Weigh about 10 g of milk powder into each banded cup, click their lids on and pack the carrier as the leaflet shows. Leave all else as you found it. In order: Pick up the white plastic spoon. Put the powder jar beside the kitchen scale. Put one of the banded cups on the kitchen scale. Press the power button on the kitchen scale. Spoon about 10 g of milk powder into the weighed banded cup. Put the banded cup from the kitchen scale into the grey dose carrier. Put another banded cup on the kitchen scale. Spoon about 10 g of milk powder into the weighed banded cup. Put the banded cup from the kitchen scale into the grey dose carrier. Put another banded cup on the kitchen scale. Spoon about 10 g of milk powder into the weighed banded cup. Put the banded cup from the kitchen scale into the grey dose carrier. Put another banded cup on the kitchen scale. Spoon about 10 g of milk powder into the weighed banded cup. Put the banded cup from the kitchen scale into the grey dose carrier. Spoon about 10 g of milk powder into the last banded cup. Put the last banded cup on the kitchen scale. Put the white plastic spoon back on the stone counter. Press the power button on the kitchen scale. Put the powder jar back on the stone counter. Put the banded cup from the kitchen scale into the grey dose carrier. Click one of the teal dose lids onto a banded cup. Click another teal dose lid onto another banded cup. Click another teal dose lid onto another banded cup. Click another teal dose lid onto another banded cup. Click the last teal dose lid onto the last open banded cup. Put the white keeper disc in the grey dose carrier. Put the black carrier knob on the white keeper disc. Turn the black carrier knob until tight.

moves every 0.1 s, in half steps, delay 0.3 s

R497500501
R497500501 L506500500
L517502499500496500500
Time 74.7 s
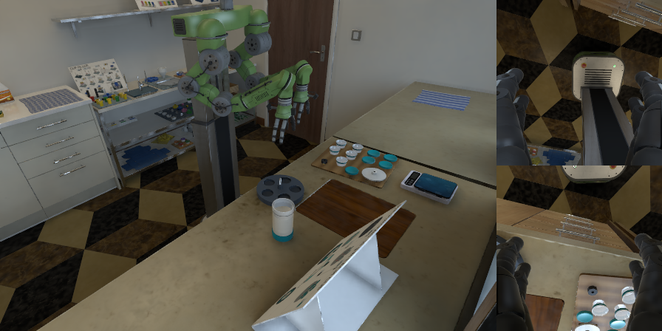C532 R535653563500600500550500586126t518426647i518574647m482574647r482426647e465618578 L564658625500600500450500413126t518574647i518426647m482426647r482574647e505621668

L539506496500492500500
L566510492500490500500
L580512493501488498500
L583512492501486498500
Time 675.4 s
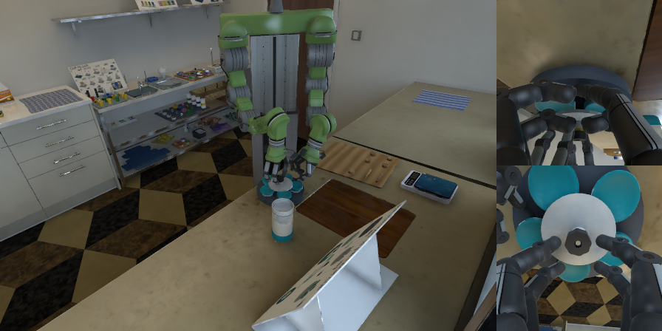C532 R520669497500600500444500417040t518472646i518528647m482527646r482473646e494634565 L544678506459589479547500412000t500500647i518489608m482489608r482511608e577645592

R496500492500448500500t500504500i500495499m500496500r500503500e499482497 Le500502500
R499498497500470500500t500505500i500494499m500495500r500504500
Rt500505500i500494500r500504500
Rt500505500i500495500m500495500r500504500
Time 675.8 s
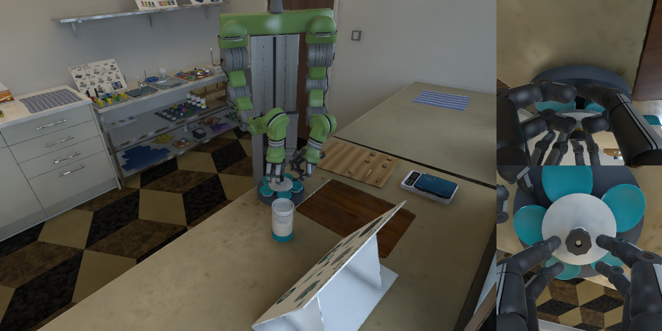C532 R519669496500600500477500403040t519472647i518528647m482528646r482472646e494632564 L544678506459589479547500412000t500500647i518489608m482489608r482511608e577645592

Rt500505500i500495500m500495500r500504500
Rt500505500i500495500m500495500r500504500
Rt500501500i500500499m500495500r500504500
Ri500500499m500495500r500504500
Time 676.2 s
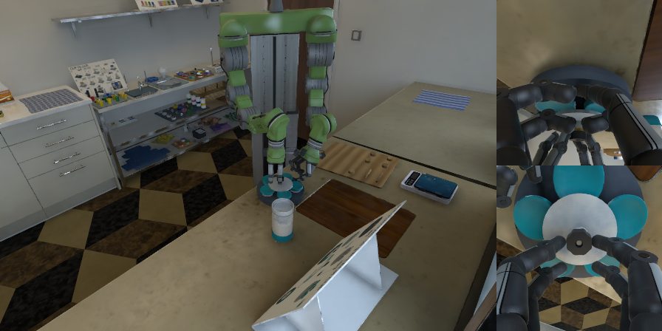C532 R519668496500600500485500401027t519479647i518521647m482522646r482477646e494631564 L544678506459589479547500412000t500500647i518489608m482489608r482511608e577645592

Rm500495500r500504500
Rm500495500r500504500
Rm500495500r500504500
Ri500500501m500495500r500504500 Lt502501501
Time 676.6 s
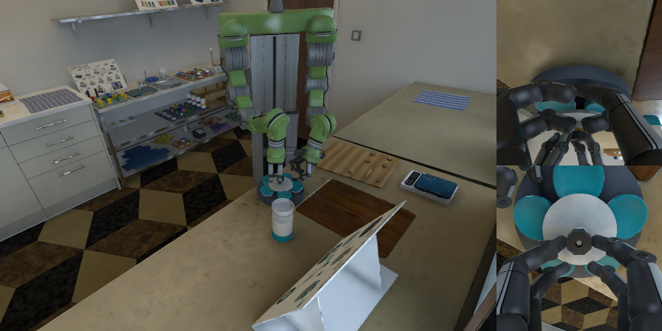C532 R519668496500600500485500401026t519479647i518522647m482516646r482482646e494631564 L544678506459589479547500412000t500500647i518489608m482489608r482511608e577645592

Rm500497500r500504500
Rr500504500
Rt500504499i500495499m500497499
Rt500516494i500477491m500480490r500519491
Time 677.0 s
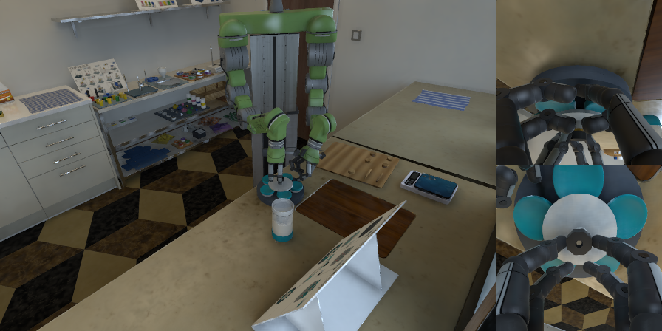C532 R519668496500600500485500401027t519479647i518522647m482511647r482486646e494631564 L544678506459589479547500412000t500500647i518489608m482489608r482511608e577645592

Rt500527487i500463480m500466478r500532480
Rt500532482i500457473m500464472r500536473
R499498502500502500500
R499498502500510500500t500532483i500457474m500466474
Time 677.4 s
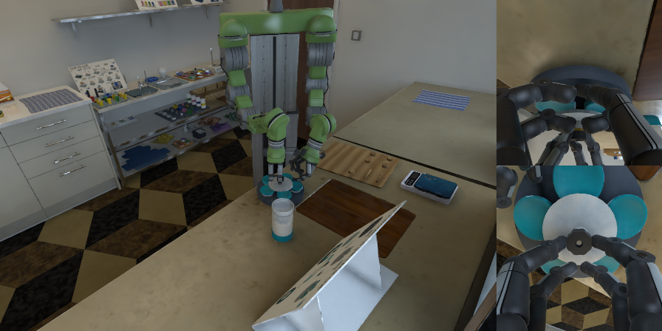C532 R519669496500600500485500401022t519481647i518520647m482504644r482493644e494631564 L544678506459589479547500412000t500500647i518489608m482489608r482511608e577645592

R499498504500520500500i500457473r500535475 Lt502500501
R501498504498524499500
R501498504498524499500
R499498504500524500500
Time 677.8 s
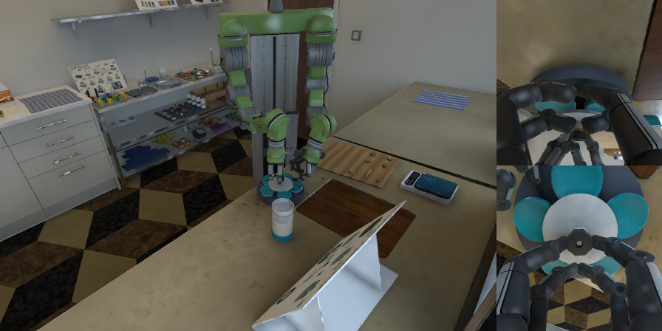C532 R519669496500600500478500402021t518482646i518519646m482503643r482494644e494631564 L544678506459589479547500412000t500500647i518489608m482489608r482511608e577645592

R499498504500524500500
R501498504500526500500
R499498504500524500500t501522490i500469485m500476485r500524485
Rt500505498i500492497m500494497r500506497
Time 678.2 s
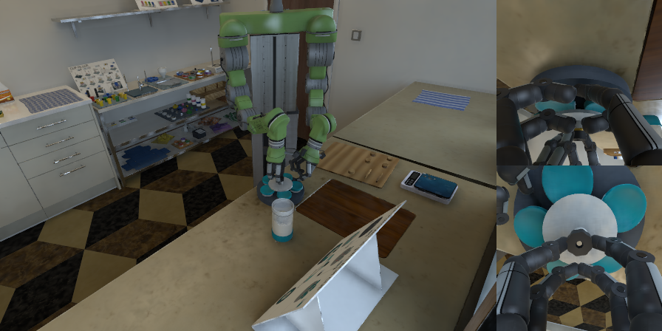C532 R520669497500600500460500408021t517482646i518519646m482503643r482494644e494632565 L544678506459589479547500412000t500500647i518489608m482489608r482511608e577645592

R497498501500506500500t500499500i500501500m500501500r500499500 Lt502500502
Rt501499500m500501500r500499500
R499498502t501499500i500502500m500501500r500499500
Rt501499500i500502500m500502500r500499500 Lt502501501
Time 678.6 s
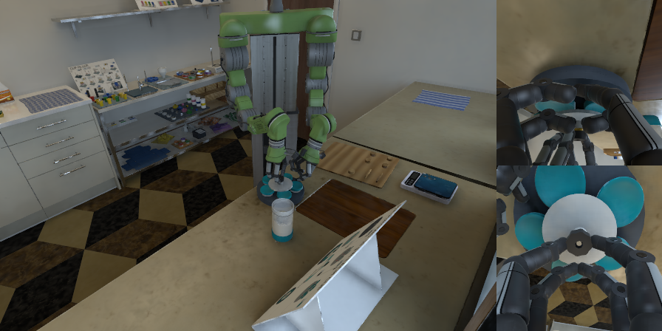C532 R520669497500600500453500412024t516480646i518520646m482504644r482492644e494633565 L544678506459589479547500412000t500499647i518489608m482489608r482511608e577645592

Rt501494500i500506500m500510501r500491501 Lt502502501
Rt501489500i500509500m500519502r500484502
Rt501491500i500506500m500519502r500484502 Lt502502501
Rt500497500i500502500r500489501
Rt500503500m500507501
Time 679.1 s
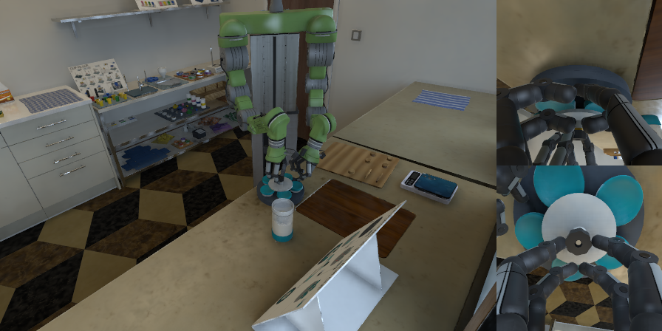C532 R520668497500600500452500412033t518475647i518525647m482510644r482487645e494633565 L544678506459589479547500412000t500499647i518489608m482489608r482511608e577645592

Rt500503500r500497500 Lt501502501
hold
Rm500501500
hold
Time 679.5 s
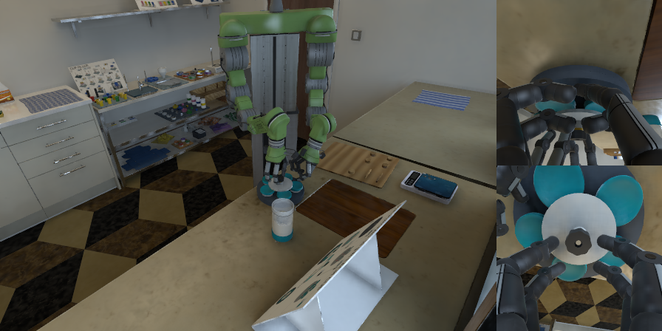C532 R520668497500600500452500412042t518471647i518529647m482526646r482473647e494633565 L544678506459589479547500412000t501500647i518489608m482489608r482511608e577645592

hold
R499482502 L501492503
R497462501 L505476504
R484438497500494500500 L516452497501498496500t500500501
R466422493500488500500 L529436489505498491500t499499499
R443424487500482500500 L546436475509496484500
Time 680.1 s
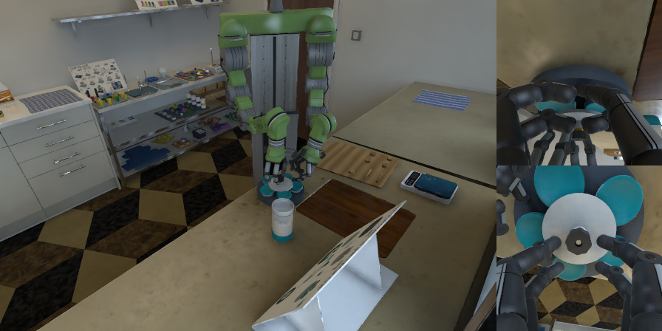C532 R520666497500600500452500412041t518472647i518528647m482528647r482472647e494630564 L544677506459589479547501412000t501501648i518489608m482489608r482511608e577644592

R422436482500480500500 L559444463513494479500
R411442477500490500500 L566448454516494478500
R409444476499506502500 L569450451516494476500
R407444475499524502500 L571452452515494475500
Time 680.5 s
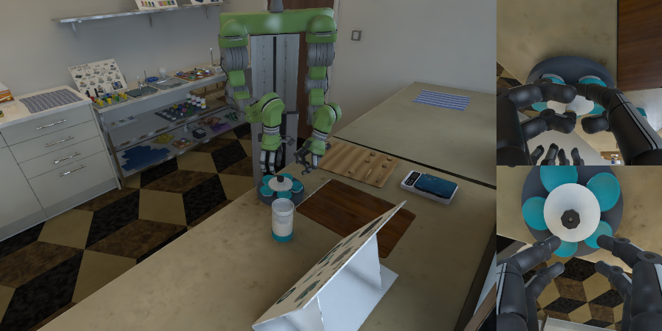C532 R511651495500600500462500408041t518472647i518528647m482528647r482472647e490615564 L553665502467593482549501413000t501500647i518489608m482489608r482511608e577637581

R409444476502540501500 L572452454515492475500
R412446479502552501500 L569454458513492475500
R418450481499558502500 L561458461512494477500
R437462485499548502500 L545468473508496484500
